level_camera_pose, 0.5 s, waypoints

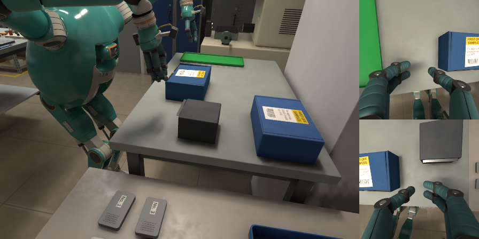R -44 245 640, 28 95 10, -20 17 -97, 16, tips 0 -17 146, 12 16 146, -12 16 147. L 67 242 1098, 21 95 -24, -29 -17 -94, 36, tips 0 27 145, 12 -26 147, -12 -26 147. Base. Camera 1246, 2 54 84, 100 -3 0
R489561410528595510480517403016t500500500i500500500m500500500 L517561524521595476471483406036t500500500i500500500m500500500 B500500500

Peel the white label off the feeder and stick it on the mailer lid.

Ri500500501 L517561525521595477471483406036
